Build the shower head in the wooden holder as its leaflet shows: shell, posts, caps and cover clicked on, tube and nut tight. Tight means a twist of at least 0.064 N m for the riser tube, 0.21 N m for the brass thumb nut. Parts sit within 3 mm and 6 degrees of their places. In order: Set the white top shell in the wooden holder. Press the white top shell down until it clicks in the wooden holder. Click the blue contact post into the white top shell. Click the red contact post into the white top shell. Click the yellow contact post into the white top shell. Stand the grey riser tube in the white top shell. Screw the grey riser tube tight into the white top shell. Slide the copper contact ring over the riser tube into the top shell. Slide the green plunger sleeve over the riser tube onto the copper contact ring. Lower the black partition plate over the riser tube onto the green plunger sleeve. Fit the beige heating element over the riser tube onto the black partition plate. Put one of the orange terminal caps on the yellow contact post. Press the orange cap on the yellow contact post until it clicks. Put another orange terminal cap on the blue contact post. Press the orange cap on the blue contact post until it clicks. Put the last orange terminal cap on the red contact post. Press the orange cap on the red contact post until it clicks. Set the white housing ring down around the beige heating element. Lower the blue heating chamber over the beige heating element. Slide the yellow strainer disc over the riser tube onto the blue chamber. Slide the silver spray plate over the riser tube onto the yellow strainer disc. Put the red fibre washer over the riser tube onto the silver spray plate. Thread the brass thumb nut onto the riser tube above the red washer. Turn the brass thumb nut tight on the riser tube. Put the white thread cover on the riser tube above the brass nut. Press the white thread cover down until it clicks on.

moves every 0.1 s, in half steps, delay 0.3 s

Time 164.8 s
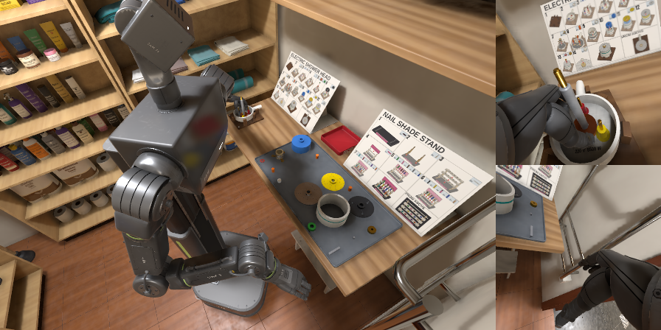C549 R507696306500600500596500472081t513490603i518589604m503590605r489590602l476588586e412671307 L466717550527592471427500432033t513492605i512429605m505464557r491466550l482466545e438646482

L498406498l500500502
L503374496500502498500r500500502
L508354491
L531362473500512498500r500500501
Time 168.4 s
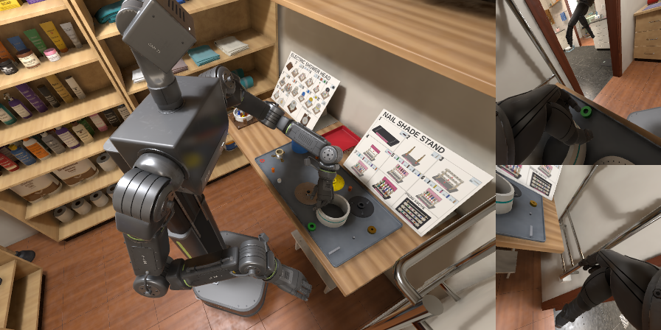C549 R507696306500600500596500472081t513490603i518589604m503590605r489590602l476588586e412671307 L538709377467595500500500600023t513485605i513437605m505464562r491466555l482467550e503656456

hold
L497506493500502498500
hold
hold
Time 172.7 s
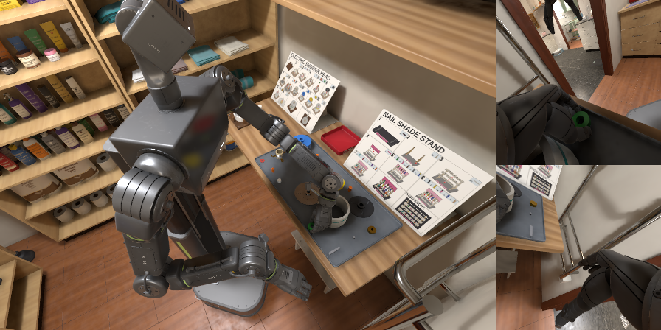C549 R507696306500600500596500472081t513490603i518589604m503590605r489590602l476588586e412671307 L536726365469595503511500599015t513480604i513441605m505464559r492466553l482467548e506660436

hold
L498482502
L499462504t500495499i501505499m500499499r500499499
L502432512500494500500
L504408525500486500500l500500499
L508396552500470500500t500494499i500506499m500500499r500500499
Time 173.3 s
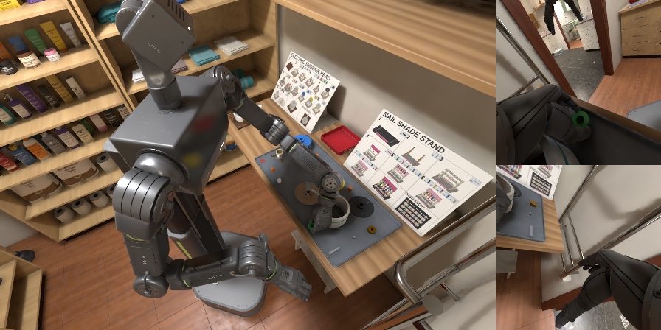C549 R507696306500600500596500472081t513490603i518589604m503590605r489590602l476588586e412671307 L536725365469595503511500599015t513480604i513441605m505464558r492466552l482466546e506660436

L510398577500454500500t500493499i500507499r500500498
L511410595498444502500t501492499i501508499m500500498l500499499
L512424603498438502500t501492498m500500498r500499498l500499498
L511436607500438502500t501491498i501509498m500500498
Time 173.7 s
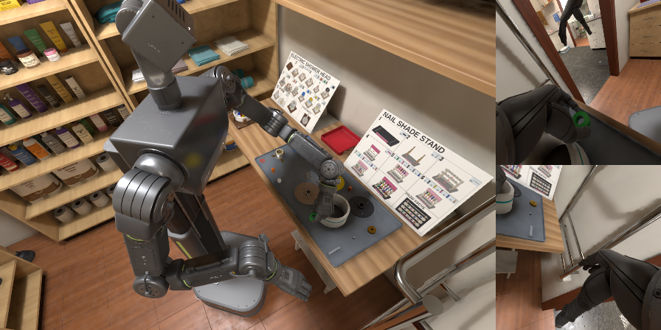C549 R507696306500600500596500472081t513490603i518589604m503590605r489590602l476588586e412671307 L537710370470595500500500600015t512479604i513441605m505463556r492465550l482466545e505658446

L511444607500436502500m500499498r500499498
L509452609500436502500
L507456610500436500500
L502460614500436500500
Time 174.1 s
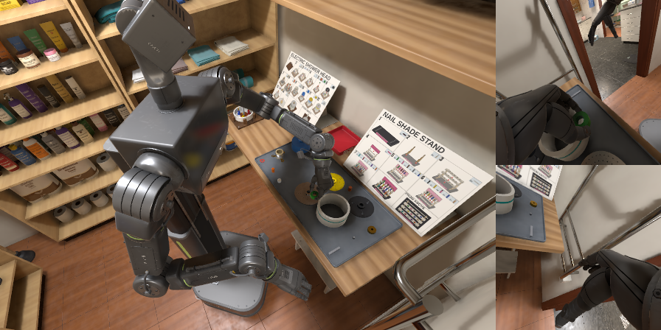C549 R507696306500600500596500472081t513490603i518589604m503590605r489590602l476588586e412671307 L539697389472595488461500592014t513479604i513441605m505463554r492464548l481465543e496650472

L500462615500436500500
L495466617500436500500
L493468616500438500500
L490472600500446500500e471368554
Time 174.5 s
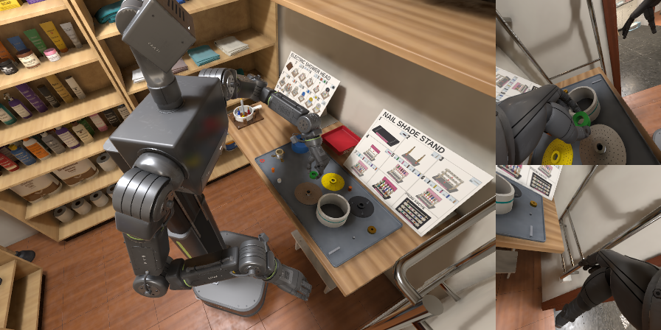C549 R507696306500600500596500472081t513490603i518589604m503590605r489590602l476588586e412671307 L541691405477595480433500574015t513479604i513441605m505462553r492464547l481465543e488640485

L489476581498454500500e448432532
L488480573498458500500e412500516
L487478591500452500500e362554502
L482476615502444500500e333584479
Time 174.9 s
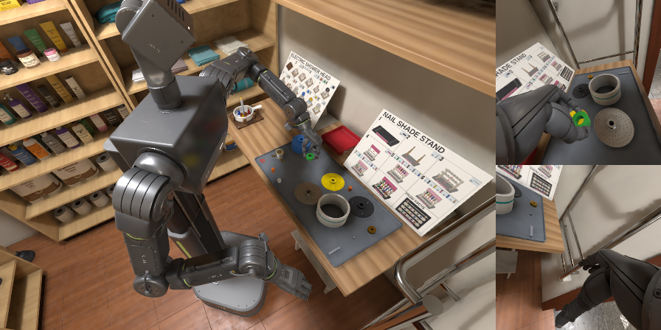C549 R507696306500600500596500472081t513490603i518589604m503590605r489590602l476588586e412671307 L540686425486595472410500544015t513479604i513441605m505462553r492464547l481465543e478616499

L473476631504438501500e323598455
L466478638504436501500e333600433
L459482641502436500500e352596415
L452484644502434500500e375586405
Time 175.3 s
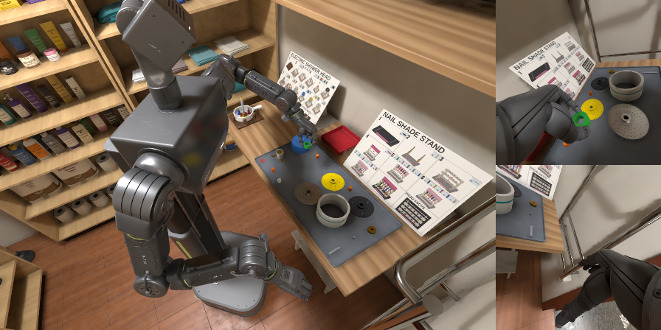C549 R507696306500600500596500472081t513490603i518589604m503590605r489590602l476588586e412671307 L539682439494595468402501521015t513479604i513441605m505462553r492464547l481465543e461623499

L444486649502434500500e396568406
L435488652502436502500e415556409
L427488654502438502500e429532426
L418490655502440502500e446530431
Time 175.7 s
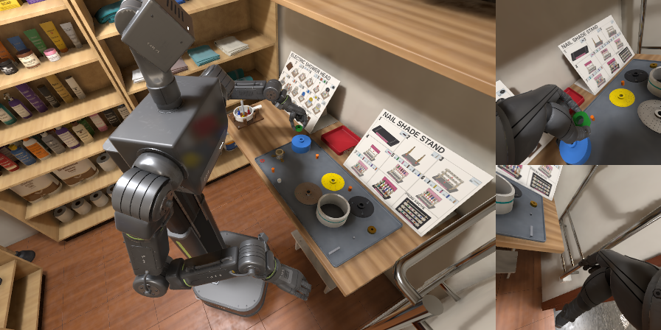C549 R507696306500600500596500472081t513490603i518589604m503590605r489590602l476588586e412671307 L533679463506595469401501484015t513479604i513441605m505462553r492464547l481465543e436638487

L411494652502444502500e453520442
L405496649502448500500e461512453
L398498644502454500500e472516457
L392500641502458500500e477510466
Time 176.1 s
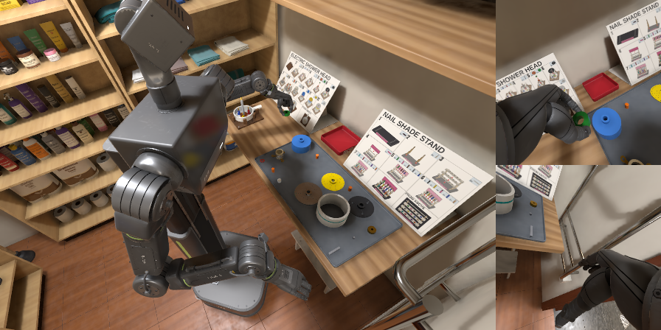C549 R507696306500600500596500472081t513490603i518589604m503590605r489590602l476588586e412671307 L522676488516595473413500451015t513479604i513441605m505462553r492464547l481465543e423645474

L387504634502464502500e479498478
L384508629500468502500
L378510626502472502500e489494494
L373514621502476500500e498502498
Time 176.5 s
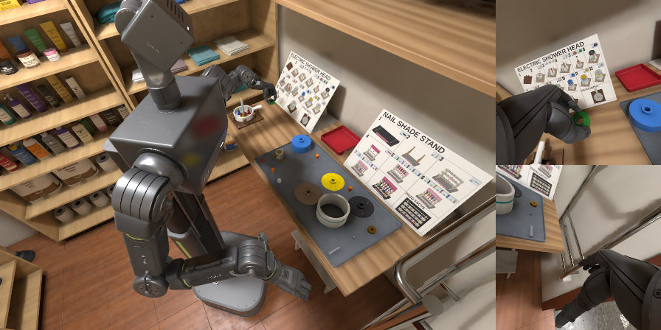C549 R507696306500600500596500472081t513490603i518589604m503590605r489590602l476588586e412671307 L503676515523595478430500429015t513479604i513441605m505462553r492464547l481465543e417647466

L372520615502480500500e501500504
L376526604502484500500
L393534586502488500500
L415538565
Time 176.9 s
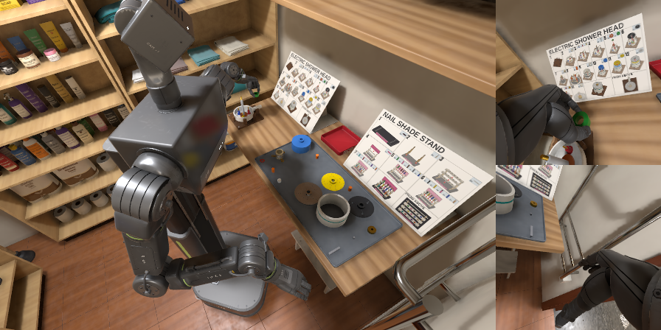C549 R507696306500600500596500472081t513490603i518589604m503590605r489590602l476588586e412671307 L486678534525595481439500421015t513479604i513441605m505462553r492464547l481465543e415646466

L445538540
L469532519502496502500
L487520506
L494510501
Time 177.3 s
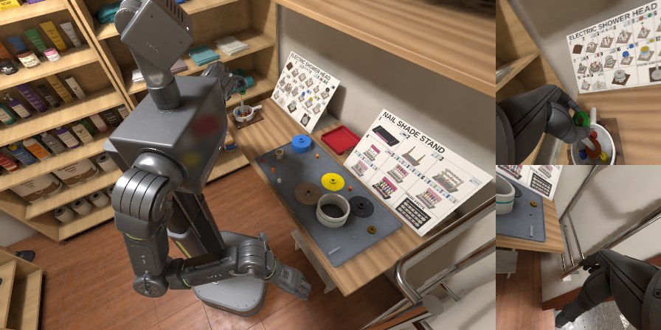C549 R507696306500600500596500472081t513490603i518589604m503590605r489590602l476588586e412671307 L469683548527595482444500417015t513479604i513441605m505462553r492464547l481465543e416645468

hold
hold
hold
hold
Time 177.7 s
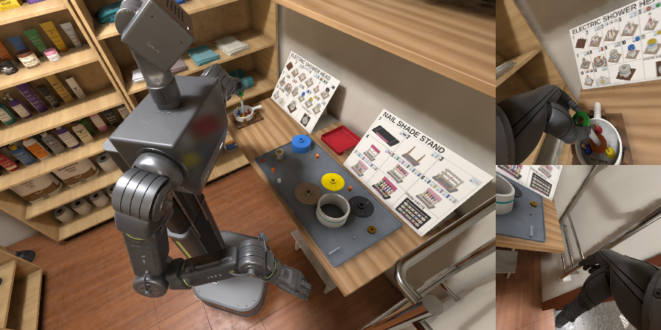C549 R507696306500600500596500472081t513490603i518589604m503590605r489590602l476588586e412671307 L467687550526595483445500416015t513479604i513441605m505462553r492464547l481465543e417645469

hold
hold
hold
L503498494
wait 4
L500498498498508500500
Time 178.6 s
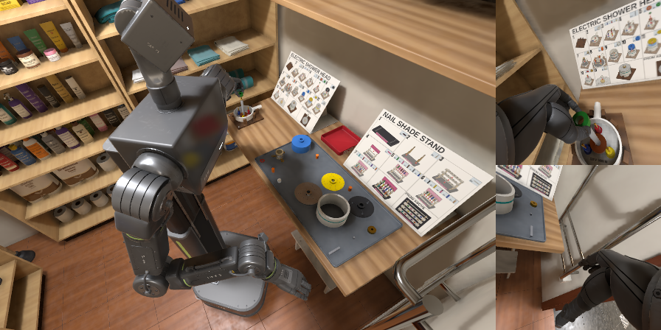C549 R507696306500600500596500472081t513490603i518589604m503590605r489590602l476588586e412671307 L467687550526595483445500416015t513479604i513441605m505462553r492464547l481465543e417646468

L500500498498516498500
L500500498498522498500
L502500500498522498500
L502500500498524498500
L502502498498522498500
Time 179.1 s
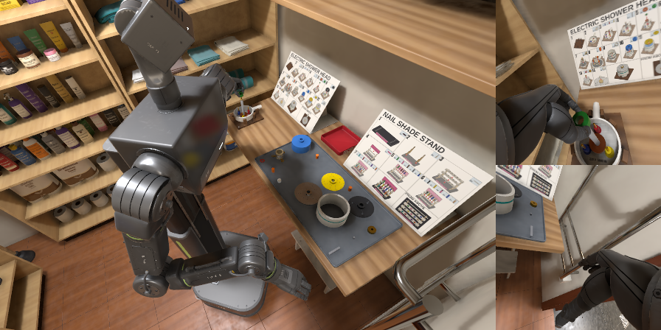C549 R507696306500600500596500472081t513490603i518589604m503590605r489590602l476588586e412671307 L467687549526595481441500419015t513479604i513441605m505462553r492464547l481465543e418645470

L502508498500516498500
L500520498500510498500
L500532498
L501546496
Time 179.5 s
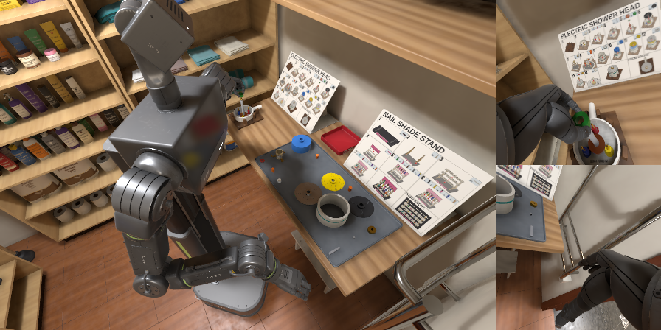C549 R507696306500600500596500472081t513490603i518589604m503590605r489590602l476588586e412671307 L467687549524594477432500427015t513479604i513441605m505462553r492464547l481465543e419644473

L500560498
L500572498
L500586498
L501594496
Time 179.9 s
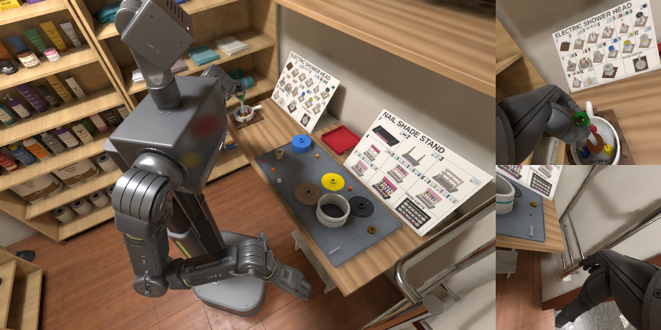C549 R507696306500600500596500472081t513490603i518589604m503590605r489590602l476588586e412671307 L467692549524594476429501430015t513479604i513441605m505462553r492464547l481465543e422645474

L500584498
L501566496
L500546498
L500532498
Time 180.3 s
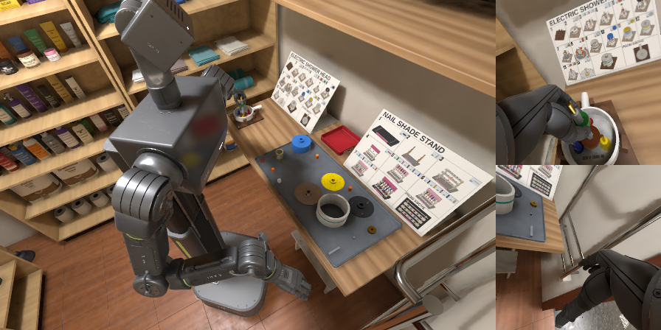C549 R507696306500600500596500472081t513490603i518589604m503590605r489590602l476588586e412671307 L467708549525594476429501430015t513479604i513441605m505462553r492464547l481465543e430650475

hold
L500506498
hold
hold
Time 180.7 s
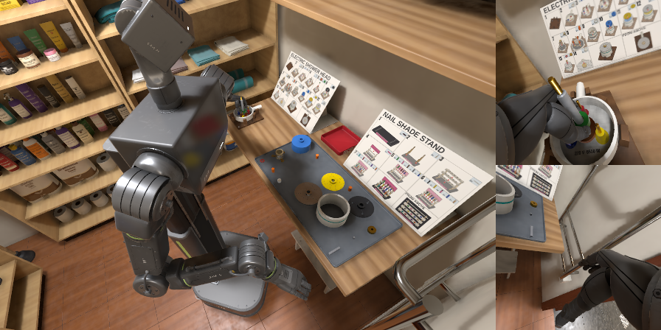C549 R507696306500600500596500472081t513490603i518589604m503590605r489590602l476588586e412671307 L467716549524594476429501430015t513479604i513441605m505462553r492464547l481465543e434650476

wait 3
Lt500495499i500504499
Lt499500500i500501500
Lt500501500i500499500
Lt500502500i500499500
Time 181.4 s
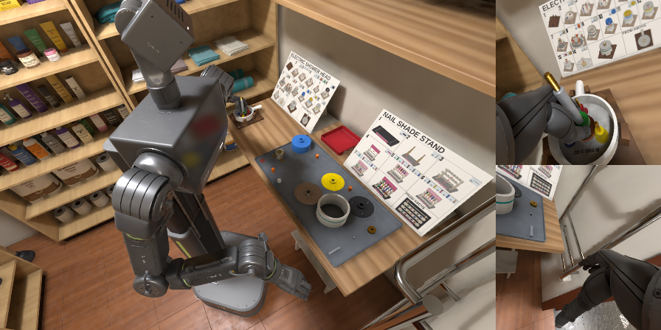C549 R507696306500600500596500472081t513490603i518589604m503590605r489590602l476588586e412671307 L467717549524594476429501430015t513479604i512441605m505462553r492464547l481465543e434650476

Lt500502500i500498500
Lt500503500i500497500
Lt500503500m500501502r500500501l500500501
Lm500501505r500502503
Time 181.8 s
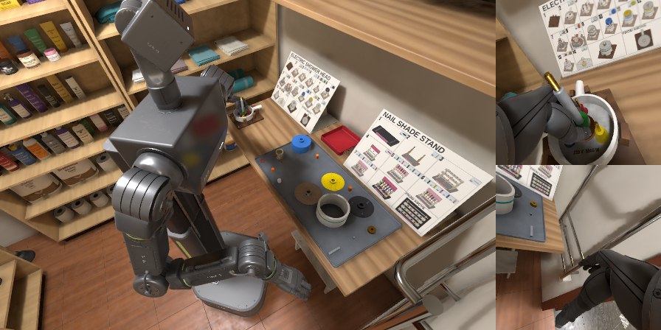C549 R507696306500600500596500472081t513490603i518589604m503590605r489590602l476588586e412671307 L467717549524594476429501430018t512481604i512439605m505462553r492464547l481465543e434650476

Lt501502500r500502505l501502504
Lm500500505r500501503l500501503
L500488498m500500504r500500502
L500470498m500501503r500500502l500500501
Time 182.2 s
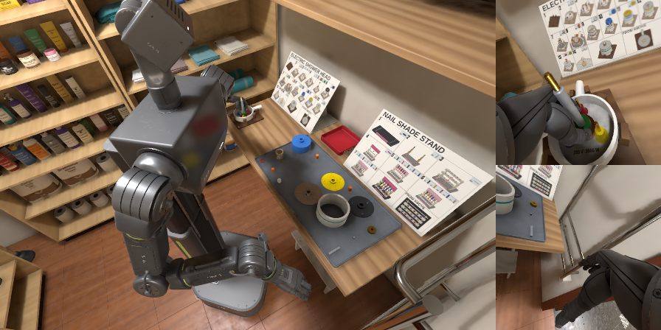C549 R507696306500600500596500472081t513490603i518589604m503590605r489590602l476588586e412671307 L467717549524594476429501430022t512484604i512437605m505463556r492465549l481465544e434650476

L500440498m500500502l501500501
L500408498r500500502
L499386496m500500501l500500501
L499376496r500500501l500500501
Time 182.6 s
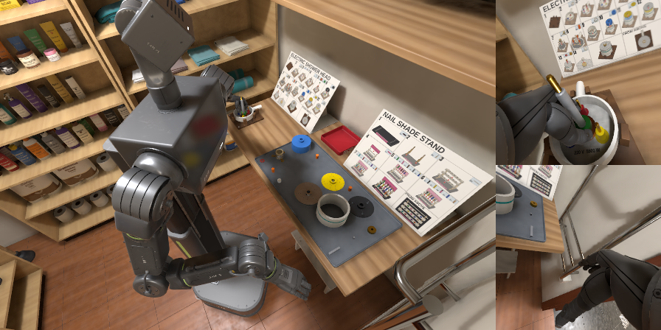C549 R507696306500600500596500472081t513490603i518589604m503590605r489590602l476588586e412671307 L467714550524594476429501430022t513485604i512437605m505464561r492466553l481466547e431650475

L499388496
L500412498r500500501l500500501
L500442498
L502468498
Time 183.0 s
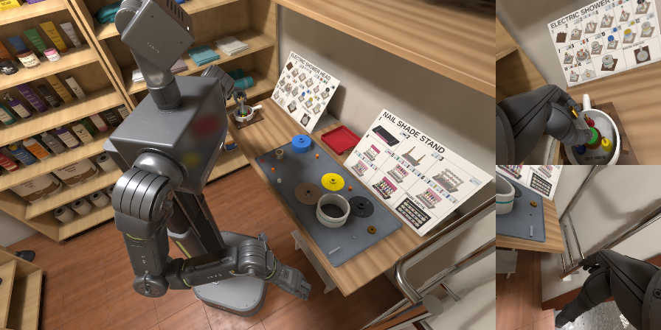C549 R507696306500600500596500472081t513490603i518589604m503590605r489590602l476588586e412671307 L467696550524594477429501430022t513485604i512436605m505464562r492466554l482467548e422646473

hold
Ll501501501
hold
hold
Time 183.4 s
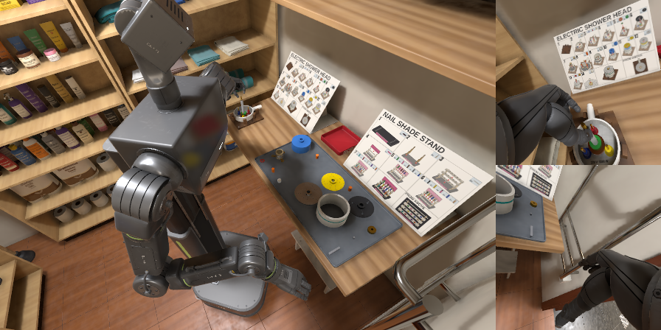C549 R507696306500600500596500472081t513490603i518589604m503590605r489590602l476588586e412671307 L467687549524594476429501430022t513485604i512436605m505464562r492466555l482467549e420643474

Lt500501500i501499500m500500501
Lt500506501i501492501m499499510
Lt500515501i504486501m499489528
Lt500521499i504479499m499463539
Lt500519498i503485499m500451531
Lt500512498i504489498m501462514
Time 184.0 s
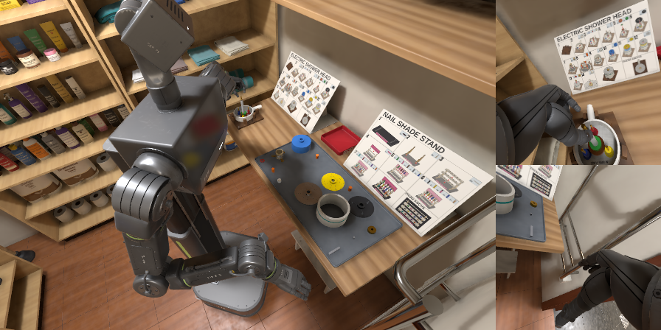C549 R507696306500600500596500472081t513490603i518589604m503590605r489590602l476588586e412671307 L467686549524594476429501430025t513486605i513434606m505464565r492466555l482467550e420643474

Lm501478502
hold
hold
L512486488500504500500
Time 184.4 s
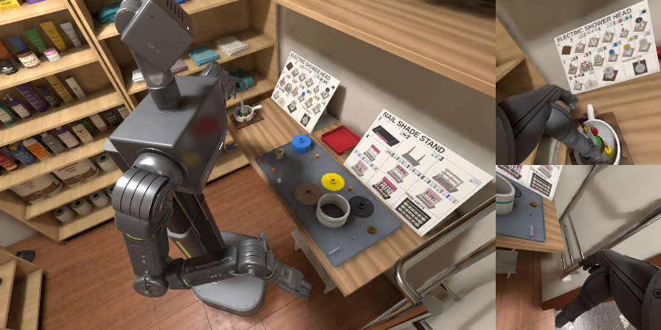C549 R507696306500600500596500472081t513490603i518589604m503590605r489590602l476588586e412671307 L467687549524594476429501430081t513509604i517413605m504419606r492466555l482467550e420643474

L528474474500508500500
L558470453500514500500
L586474431500522500500t500498501i500503501m500503500
L612482409500528500500t500492501i500509501m500508500
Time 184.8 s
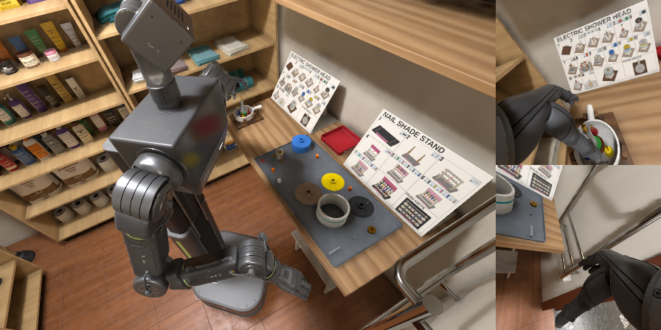C549 R507696306500600500596500472081t513490603i518589604m503590605r489590602l476588586e412671307 L468686549524594476428501430081t513510603i520412605m505411606r492466555l482467550e420643474

L627490393500532500500t500489501i500512500m500511500
L634498384500534500500t500489501m500511500
L635504380500536498500m500511500
L633508376498536498500t500496499i501505499m500512500
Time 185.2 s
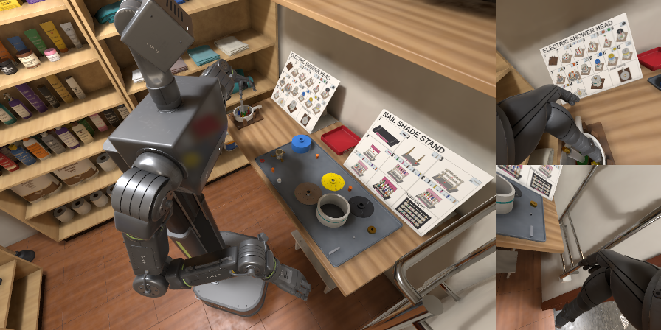C549 R507696306500600500596500472081t513490603i518589604m503590605r489590602l476588586e412671307 L482682537520594474420500440076t513506604i519419607m505416606r492466555l482467550e420646471

L630510373498538498500t500497498i501510500m500510500
L626512370498538500500t500493499i500506500m500505499
L623514368498538500500t500490500i500505500m500503500
L621516364498536500500t500497500m500504499
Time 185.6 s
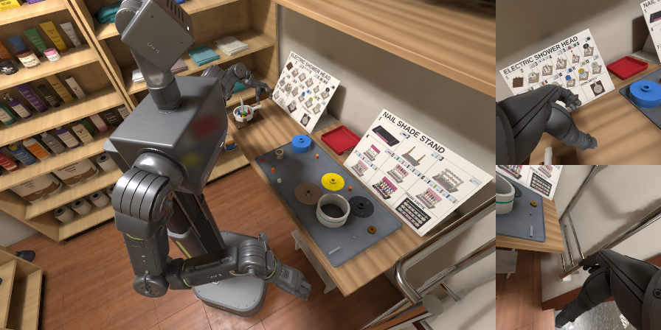C549 R507696306500600500596500472081t513490603i518589604m503590605r489590602l476588586e412671307 L502683520515595471411500455056t513496605i520426605m505429606r492466555l482467550e423649471

L620518361500536498500t500499500m500501500
L616520361500536498500
L612522358500536498500t500494500i500502500m500502500l500500499
L608522355498536498500t500498500i500501500m501500500l500499500
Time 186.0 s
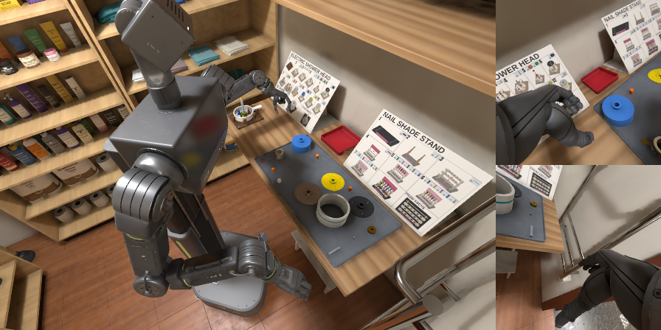C549 R507696306500600500596500472081t513490603i518589604m503590605r489590602l476588586e412671307 L525686496507594468403500478041t513489605i520435605m505436605r492466555l482467550e435654473

L604524355500536498500t500497500i500502500m500501500
L601524352500536500500t499500500i500499500m500498500l500500501
L599526352500536500500i500499500m500499500
L595526349500536498500
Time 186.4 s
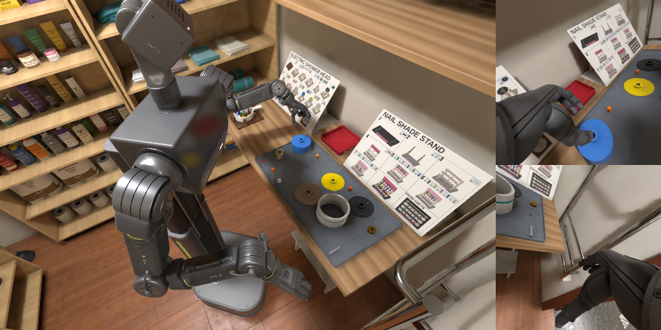C549 R507696306500600500596500472081t513490603i518589604m503590605r489590602l476588586e412671307 L541689475501594467400500496037t513486605i520436605m505437605r492466555l482467550e446657474

L592528347500536498500e617522452
L588528346500536498500e617520438
L584530343500536498500t501500500
L580532341500536498500
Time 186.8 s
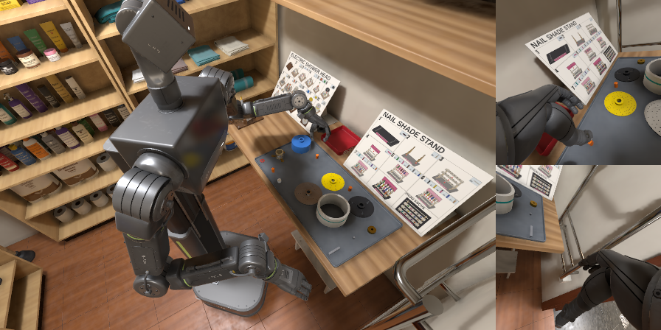C549 R507696306500600500596500472081t513490603i518589604m503590605r489590602l476588586e412671307 L558694451494594468401499516038t512486605i520435605m505436605r492466555l482467550e464661472

L576534340500534498500
L574536340500534498500
L570540341500534498500
L560542352500532498500
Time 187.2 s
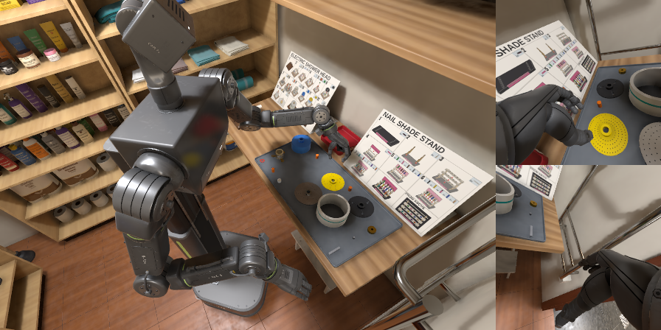C549 R507696306500600500596500472081t513490603i518589604m503590605r489590602l476588586e412671307 L574701421486594470408499539038t513486605i520435605m505436605r492466555l482467550e489664457

L551542370500528498500
L536538402500520498500
L523532435501512496500
L510522465501506496500
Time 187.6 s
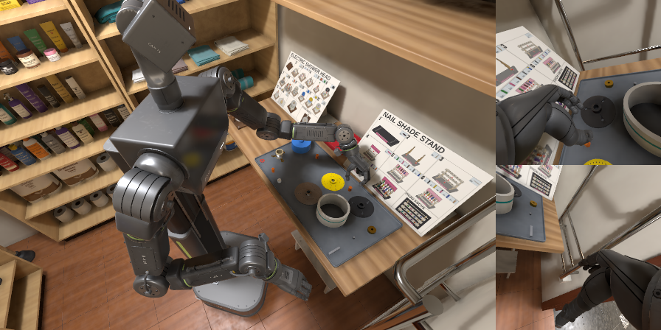C549 R507696306500600500596500472081t513490603i518589604m503590605r489590602l476588586e412671307 L584707399481594472416499554038t513486605i520435605m505436605r492466555l482467550e502661443

L503510484
hold
hold
L498498500500500500500
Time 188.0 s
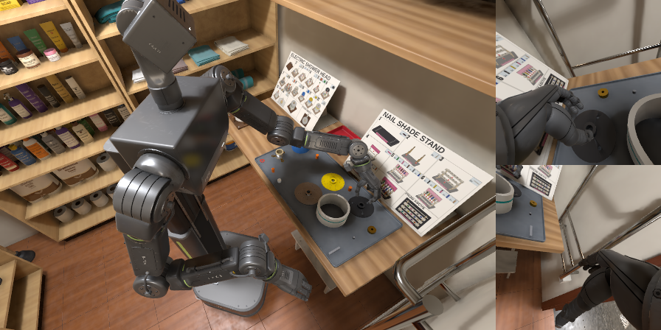C549 R507696306500600500596500472081t513490603i518589604m503590605r489590602l476588586e412671307 L589713386480594474421500562038t513486605i520435605m505436605r492466555l482467550e511657431

hold
hold
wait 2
L497500504
hold
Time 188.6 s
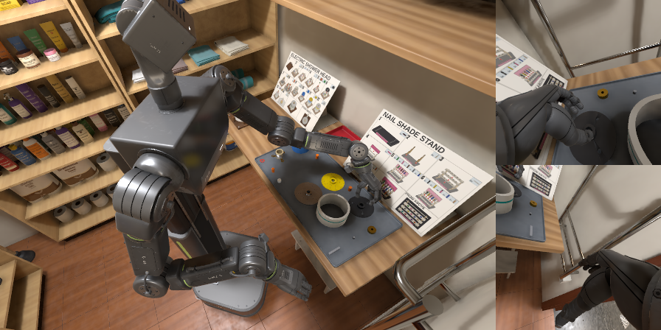C549 R507696306500600500596500472081t513490603i518589604m503590605r489590602l476588586e412671307 L590713385480595474422500562038t513486605i520435605m505436605r492466555l482467550e511656430

hold
L496498501
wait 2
L498498502
L498500502
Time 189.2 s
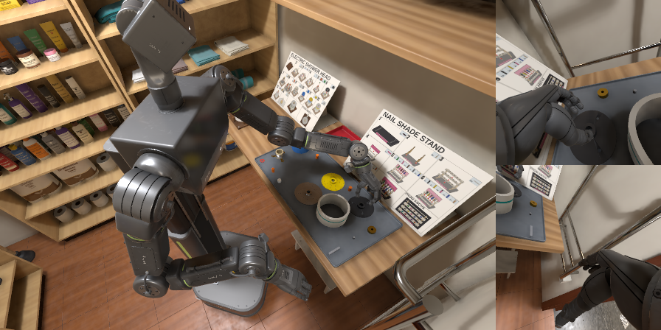C549 R507696306500600500596500472081t513490603i518589604m503590605r489590602l476588586e412671307 L590714385480595474422500562038t513486605i520435605m505436605r492466555l482467550e511657431

L498516502
L498534500
L498546500
L498550500
L498544502
